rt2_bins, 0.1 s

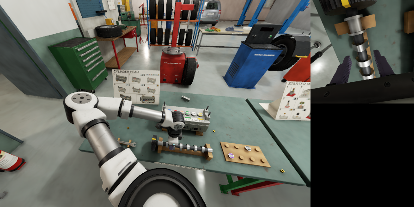R 543 -43 879, 0 0 -100, 100 0 0, 50. Base. Camera 251 12 1477, 71 10 -69, 14 -99 0

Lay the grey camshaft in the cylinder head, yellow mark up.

0 128 128 122 128 128 128 140 128 128 128
